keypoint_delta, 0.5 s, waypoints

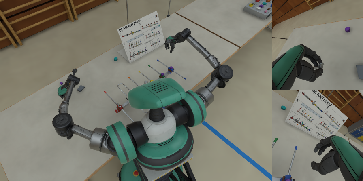R 228 917 1036, 1 100 0, -45 0 89, 27, tips 15 26 124, 24 68 125, 6 68 125, -10 40 66, -22 39 60. L -512 1089 753, 0 100 0, 100 0 0, 9, tips 15 -35 124, 24 -59 125, 6 -59 125, -10 -42 59, -22 -41 53. Base. Camera 1157, -1 81 59, 100 2 0

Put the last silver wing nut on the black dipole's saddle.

R500500500498500504502500496t500500500i500500500m500500500r500500500l501500500 L595438476493501495511501503t501492498i499505498m500503499r499499498l500499498 B500500500
